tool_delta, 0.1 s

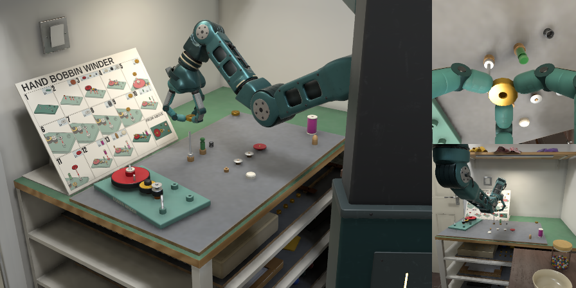R -78 550 1400, 7 100 1, 100 -7 5, 24, tips 0 -21 136, 17 10 136, -18 10 136. Base. Camera 664, -1 40 91, 100 2 0

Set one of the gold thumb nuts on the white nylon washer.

R475468497500501482485t500502499i496498497m503498498 B500500500
